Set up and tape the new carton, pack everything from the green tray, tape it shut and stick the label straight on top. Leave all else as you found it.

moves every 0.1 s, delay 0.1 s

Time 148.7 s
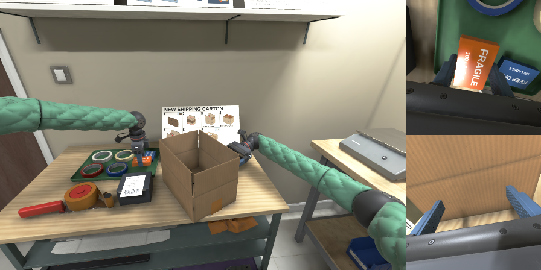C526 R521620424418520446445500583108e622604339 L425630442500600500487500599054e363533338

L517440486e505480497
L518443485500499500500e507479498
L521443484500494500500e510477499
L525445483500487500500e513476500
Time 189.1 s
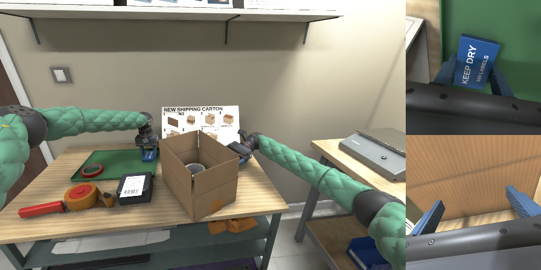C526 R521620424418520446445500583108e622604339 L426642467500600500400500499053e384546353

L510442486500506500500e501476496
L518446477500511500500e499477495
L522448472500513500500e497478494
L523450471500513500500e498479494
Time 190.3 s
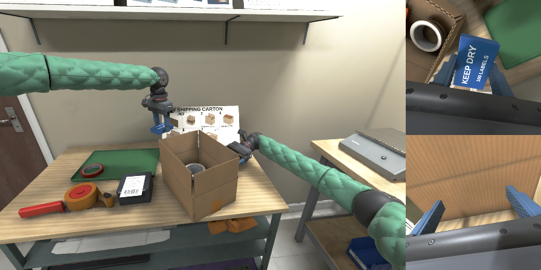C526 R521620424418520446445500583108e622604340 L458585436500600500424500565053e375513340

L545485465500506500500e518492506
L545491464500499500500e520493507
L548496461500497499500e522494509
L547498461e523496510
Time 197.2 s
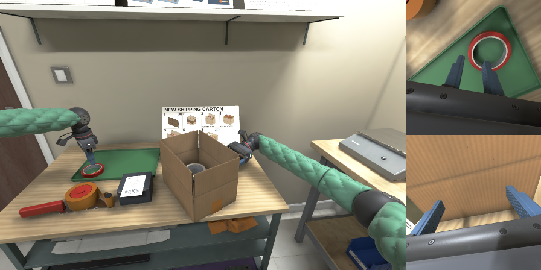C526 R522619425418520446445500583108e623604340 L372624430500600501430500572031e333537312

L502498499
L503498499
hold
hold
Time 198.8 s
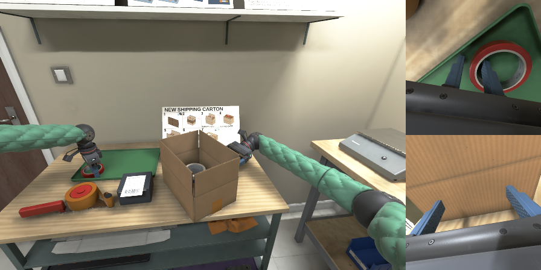C526 R522619425418520446445500583108e623604340 L373642429500600500430500572031e334543314

hold
hold
hold
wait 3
L504477499
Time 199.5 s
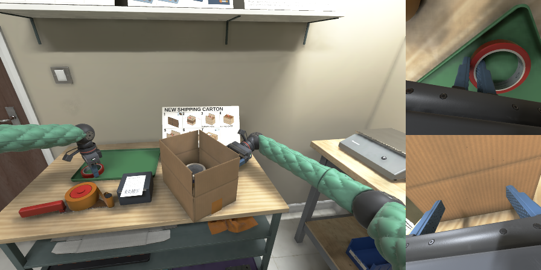C526 R521619425418520446445500583108e623604340 L373642429500600500430501572013e334543314

L509456498e505487503
L523448497501501500500e508480505
L538453494
L546459493500502501500
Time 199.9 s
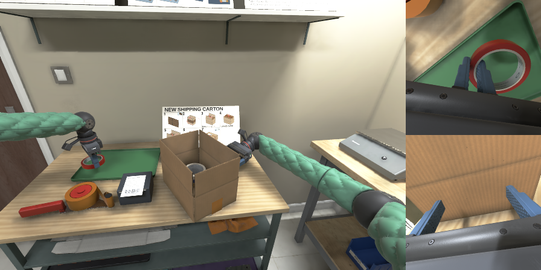C526 R522619424418520446445500583108e623604340 L379626428501600500431500572013e334538312

L548462494
L550462494500503500500e520482518
L551462493
L550462493500502500500
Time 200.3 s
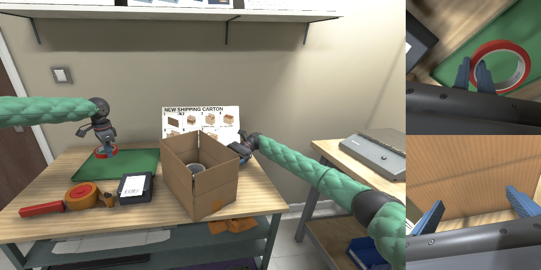C526 R521620425418520446445500583108e623604340 L399611426500600501433500574013e338530315

L551464493500502500500e524486521
L552465493500502500500e527483522
L553467493500503500500e529483522
L553470494e530486523
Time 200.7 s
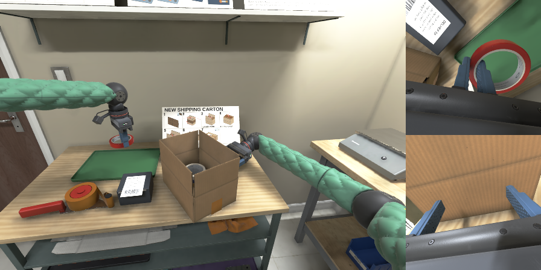C526 R521620425418520446445500583108e622604340 L421596423500600501435499576013e345521320

L554472493500502500500e531487523
L557475492500502500500e534488525
L558479492500503500500e536489525
L559482492500503500500e538491526
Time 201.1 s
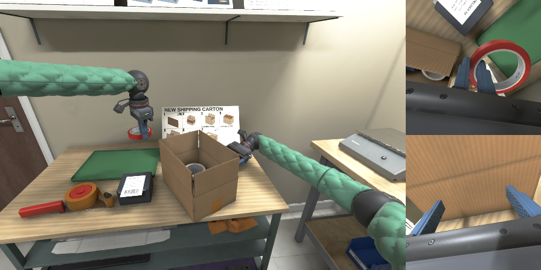C526 R521620425418520446445500583108e622604340 L443586421499600500438499578013e356514326

L560485492500503500500e540492526
L560490491e542494526
L561494490500502499500e543497526
L559497490500503499500e543499525
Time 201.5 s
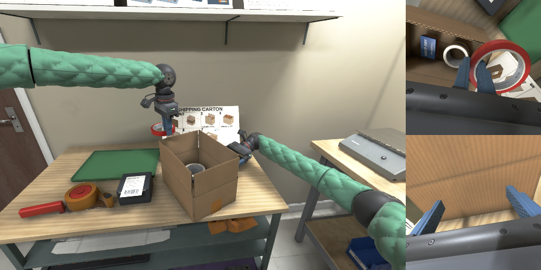C526 R521620424418520446445500583108e622604340 L468581417499600500441499580013e370508335

L558501491501503500500e545501525
L550510492501502500500e540506523
L541520492e534513522
L524534495500501499500e523520519
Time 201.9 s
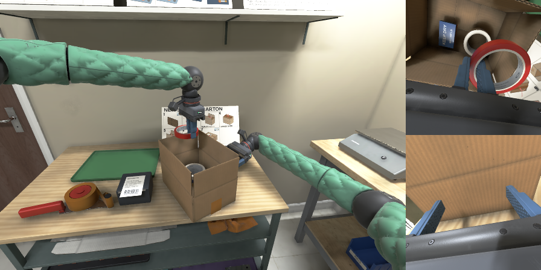C526 R521620424418520446445500583108e622604340 L491584414499600501443499582013e385506342

L510546497e515527518
L502553498e509530516
L499556499e509532516
L499557499e509535516
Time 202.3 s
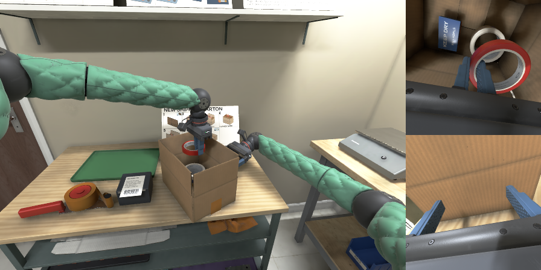C526 R521620424418520446445500583108e622604340 L496604413500600500444500583013e391513348

L499556499e509535515
L499542498
L499525499500500500519
L499510499
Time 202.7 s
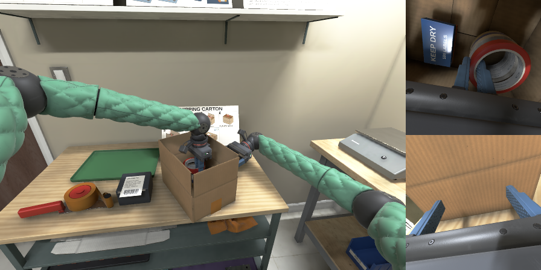C526 R521620424418520446445500583108e622604339 L496625413500600500444500583013e393524352

hold
hold
hold
hold
hold
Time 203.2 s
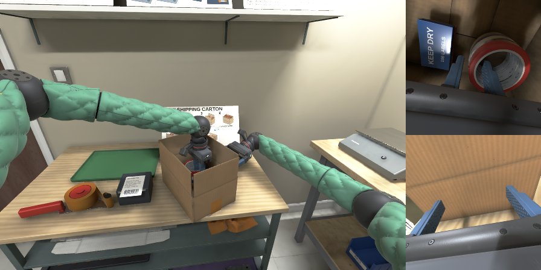C526 R521620424418520446445500583108e622604340 L496627413500600500444500583032e393526353

hold
L498498499
hold
hold
hold
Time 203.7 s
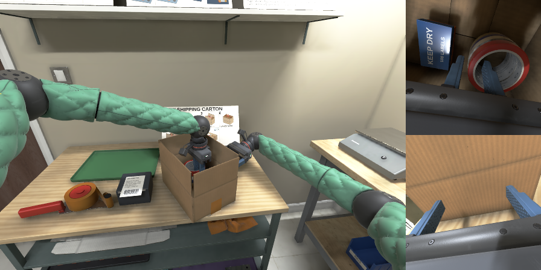C526 R521620424418520446445500583108e622604339 L496626413500600500444500583032e393526353

L499473499e502494499
L499448499e501482495
L499434498e500476492
L499437497e501479493
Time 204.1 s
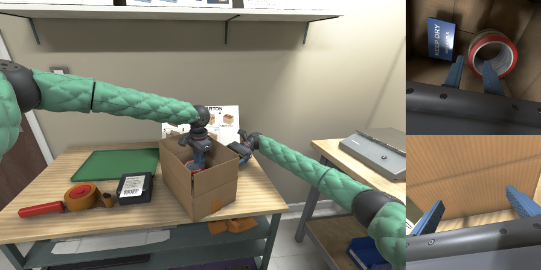C526 R521620424418520446445500583108e622604339 L496613413500600500444500583032e392520350

L501438497e504480494
R498496500501500498500 L502445495501501501500e506482495
R496484503506500491500 L506454488504509504500e510480495
R493466507512499482500 L511467479507519508500
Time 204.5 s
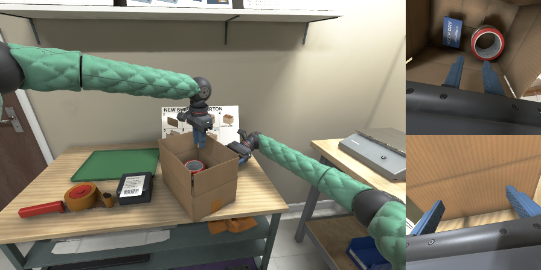C526 R521619425419522446445500583108e622603340 L496589412499600502446498584032e390509346

R490453510517499476500 L517478470510526511500
R488451510519500474500 L518487466512528512500e521481498
R486449511519500473500 L520492463511531515500e528478498
R485452511517500474500 L520493463510531518500e534478499
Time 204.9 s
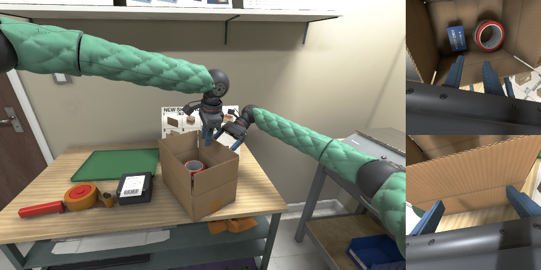C526 R517601429433560455444499583108e622583346 L503581400487597519482478596032e395498342

R481458509516500476500 L520496463508530520500e538480500
R477465505516500477500 L520499464507529521500e541481500
R472474500514500479500 L518504466506528522500e544483500
R466480496513500481500 L516508467506528524500e548486500
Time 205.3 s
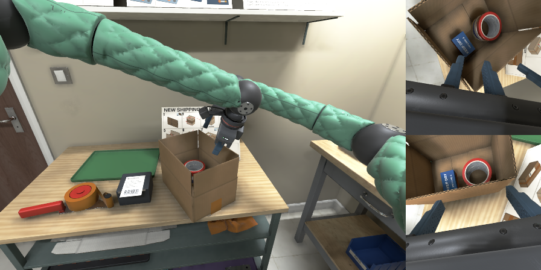C526 R509585433459587472444500583108e614558352 L512581385472588539531470590032e410486340

R462487493513500481500 L514515470505526526500e553490501
R460492491514500480500 L511521474504524527500e556495502
R457495490514500479500 L509528477502524528500e560500504
R458497489514500480500 L506530480502522527500e558504504
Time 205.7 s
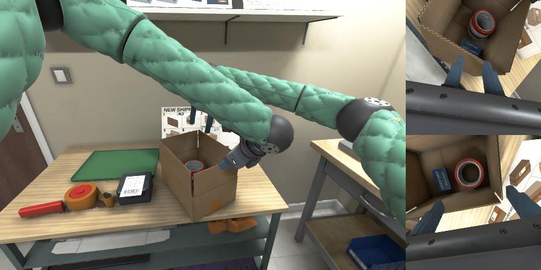C526 R493580430486598490444500583108e600542356 L518588374460571558571485568032e431479339

R473498492509500488500 L503519487501513517500
R489499496
R500499500 L500499499500500501500
R500499499500500500500
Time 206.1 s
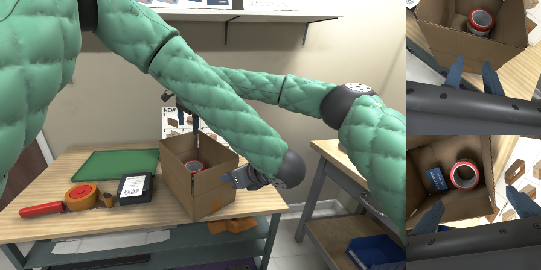C526 R484580428500600500444500583108e589534358 L519595370456562565583500556032e447479339

R500498499
R499500498 L498498500
R498513497 L494501505
R499527497 L490504511
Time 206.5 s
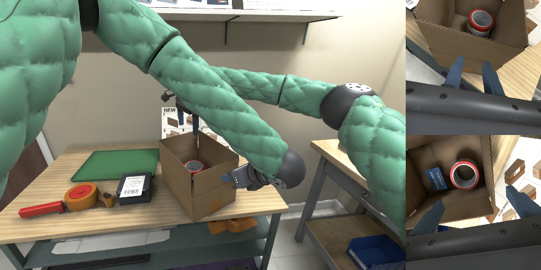C526 R484581428501600500444500583108e589534357 L519595370456562565583500556032e447479338

R500534496e499521504 L487506515500500499500
R502530494e503519502 L487505516
R506519487e508512500 L486502517
R510509481 L485501519
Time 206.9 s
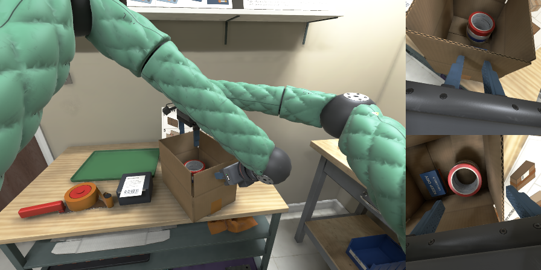C526 R485594426501600500444500583108e591540358 L514598376457562565583500556032e443481340

R513502479 L484503520
R513505479 L485508520
R512508481 L487514518
R511511482 L488519515e498517511
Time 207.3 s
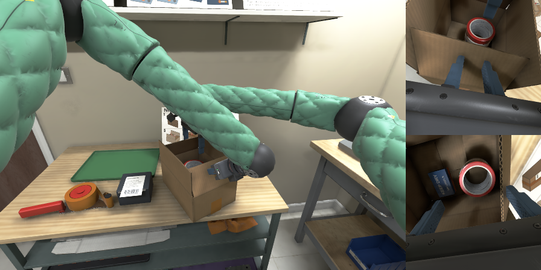C526 R490597419500600501444500583109e599541356 L509600385457562565583499555032e437483342

R510514483 L492523509
R510516485 L496524503
R509519486 L499519499
R508523487e507514499 L500513497
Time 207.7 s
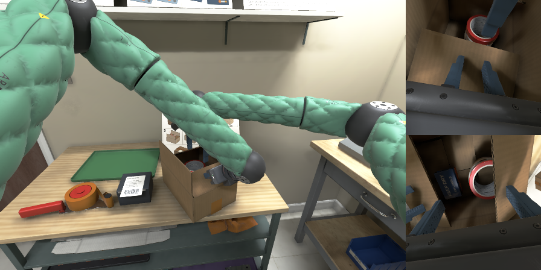C526 R495603412500600501444499583108e606544354 L506609389457562566583499556032e437488345

R505526489e504515500 L500507497
R504525492e499516502 L500501495501500500500
R502516496 L502489484507500504500
R500506498 L504478471513500508500
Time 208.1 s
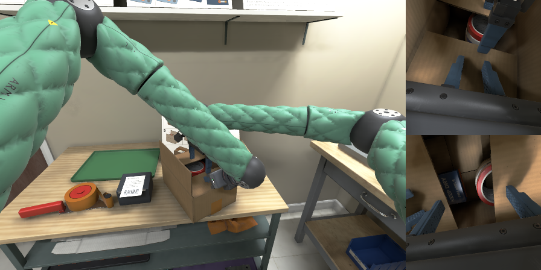C526 R497613409500600501444499583108e610549353 L506611388456560567583499556032e439490346

R500501498 L505472463516500511500e545482485
L500473463516500511500e545484484
L488479467516500511500
L475484470516499511500
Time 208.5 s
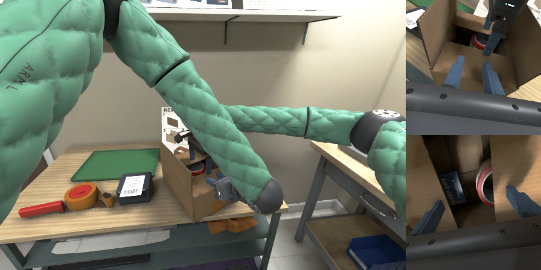C526 R497614409500600501444500583108e609549353 L507601374449537578584499555032e455482340

L466490472517499511500
L465492477515500510500
L469495491511500508500
L476497507505499504500
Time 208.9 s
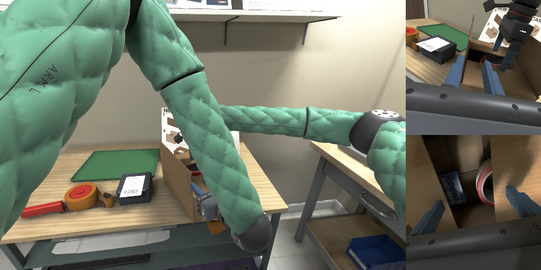C526 R497614409500600500444500583108e609549354 L494597364446511583584499554032e466479335

L480499518
L483499520
L489498514
hold
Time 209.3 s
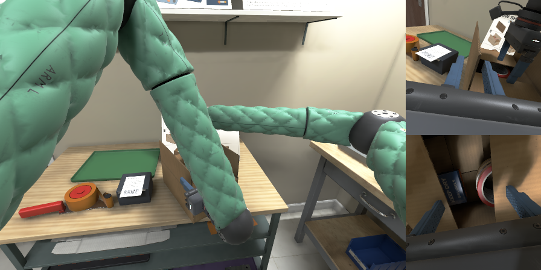C526 R497614409501600500444500583108e609549354 L486597371445507583583500555032e464479336

hold
L500499498500500500468
L499499499
hold
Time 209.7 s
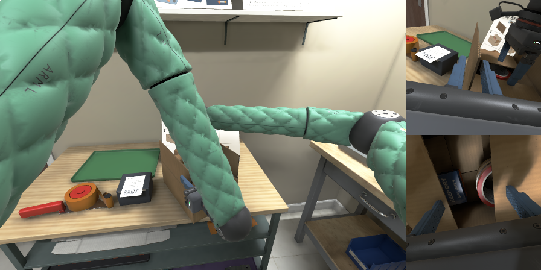C526 R497614409500600500444500583108e609549354 L486597372445507583583500555016e463479336

hold
hold
hold
L503500502495499508500e513503499
L507501505490499516500
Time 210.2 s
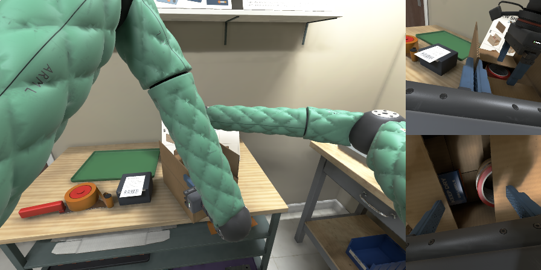C526 R497614409500600500444500583108e609549354 L486597372445508583584500555003e462478336

L510503506487499520500
L509504506487499521500
L509505506487499521500
R499497499500498500462 L508507506487499521500
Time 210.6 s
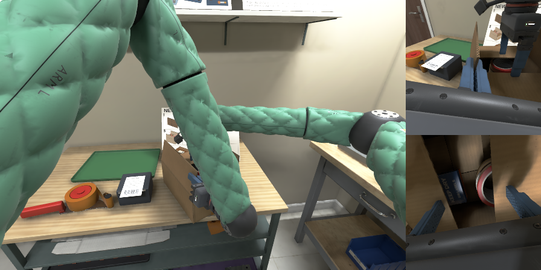C526 R496614409500600500444500583108e609550354 L490597375443507582580529553003e471478333

R502477498500492500500 L508508506487499521500e509518511
R505455497500484500500 L507509505487499521500e503522515
R506448497500477500500 L506510505487499521500e511519510
R507456495500473500500 L505510504487499521500e509520511
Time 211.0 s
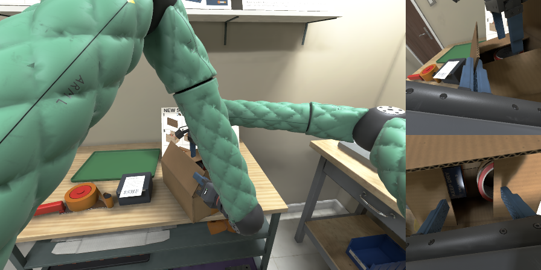C526 R498605409500600500435500576080e610545353 L494600377441506581566561544003e475481334

R509467494500468499500 L505511504487499521500e502524517
R510476495500464499500 L504512503487499521500e508522513
R510483495499462500500 L503512503487500520500e511520510
R511484494500461500500 L503511502488500519500e502523514
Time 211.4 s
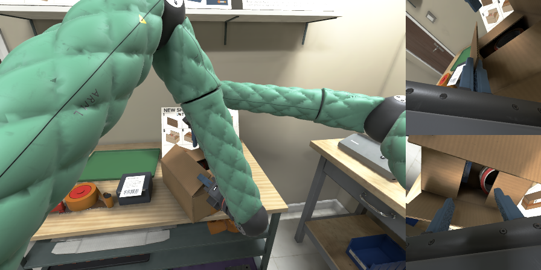C526 R502591407500600501408500540070e614540350 L497604379440504580545584530003e478487337

R512487494500460500500 L501508501492500513500e496520514
R513491496500462499500 Le498514509
R515494498500462500500
R516500498500463500500
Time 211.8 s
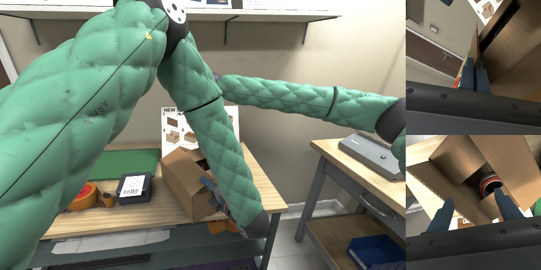C526 R507586405500600500401500484070e619540348 L498607380439502579529594519003e477491340

R514512499500471500500
R507520497500483499500e506515499
R497521493500492499500e499511502
R488518488
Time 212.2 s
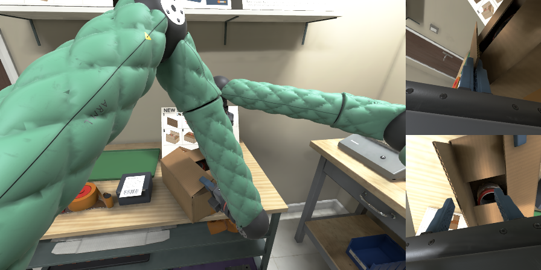C526 R513590405500600500416500446070e623544346 L498607380439502579529594519003e477492341

R481514484
R476511483
R474511489
R473514498
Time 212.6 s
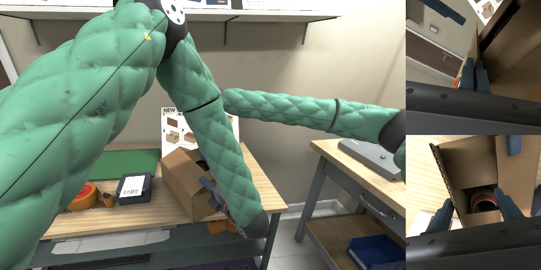C526 R507596400501600501417501444071e621546348 L498607380439502579529594519003e477492341

R474514509
R474514516e475511512
R475512519e473509512
R477510521e474510511
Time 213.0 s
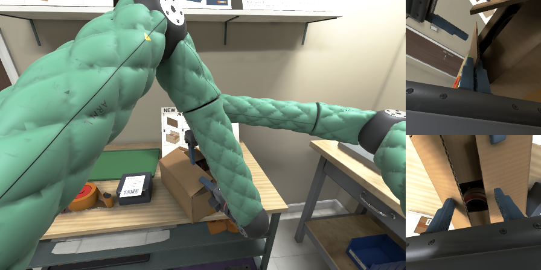C526 R497602403501600500417501444070e612549352 L498607380438502579528594519003e477492341

R477509523e472510511
R478508525
R478506525
R480505524 L501499498501501500511
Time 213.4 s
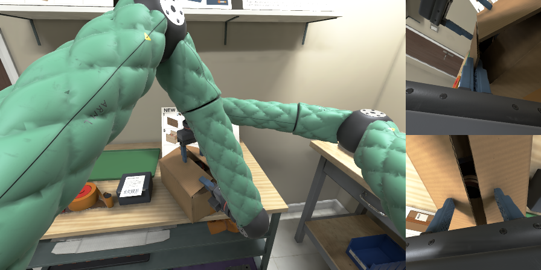C526 R489605412501600500417501444070e601550357 L498607380438502579528594519003e477492341

R487503515 L500497498
L500496497
hold
hold
